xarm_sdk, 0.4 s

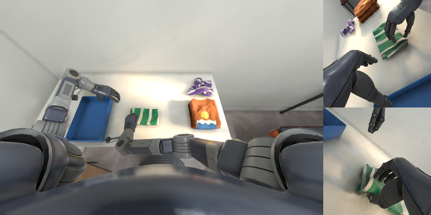R 368 207 36, 43 0 -90, 90 0 43, 36, tips 15 21 124, 21 72 126, 4 72 126, -13 73 121, -27 75 109. L 480 354 122, 0 0 -100, 0 100 0, 96, tips 15 12 123, 21 -101 126, 4 -106 125, -12 -107 121, -28 -104 102. Base. Head 0 62. Camera 98 3 746, 47 0 -88, 0 -100 0
right.set_servo_cartesian([367.9, 206.8, 35.6, 154.2, 0.1, 90.2])
right.set_gripper_position(323)
right.move_thumb(14.7, 20.9, 124.1)
right.move_index(20.9, 72.4, 125.6)
right.move_middle(4.1, 72.4, 125.6)
right.move_ring(-13.0, 73.0, 121.4)
right.move_little(-27.2, 75.1, 109.1)
left.set_servo_cartesian([480.3, 353.6, 122.1, 179.9, -0.1, -180.0])
left.set_gripper_position(850)
left.move_thumb(15.3, 11.8, 123.2)
left.move_index(20.9, -101.0, 125.7)
left.move_middle(3.7, -106.4, 125.4)
left.move_ring(-12.1, -107.2, 121.3)
left.move_little(-28.2, -104.0, 102.4)
base.move(0.0, 0.0, 0.0)
head.move(-0.1, 61.9)

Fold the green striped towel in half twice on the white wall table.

right.set_servo_cartesian([369.7, 206.8, 33.9, 154.2, 0.1, 90.2])
right.set_gripper_position(268)
right.move_thumb(14.7, 24.9, 124.2)
right.move_index(20.9, 67.4, 125.6)
right.move_middle(4.1, 67.4, 125.6)
right.move_ring(-13.0, 69.0, 121.4)
right.move_little(-27.2, 71.1, 109.1)
left.set_servo_cartesian([480.3, 353.6, 122.1, 179.8, -0.1, -180.0])
left.move_thumb(15.4, 11.9, 123.2)
left.move_index(21.2, -105.4, 124.0)
left.move_middle(3.6, -105.9, 125.6)
left.move_ring(-12.0, -107.3, 121.2)
left.move_little(-28.1, -104.0, 102.3)
base.move(0.1, 0.0, 0.0)
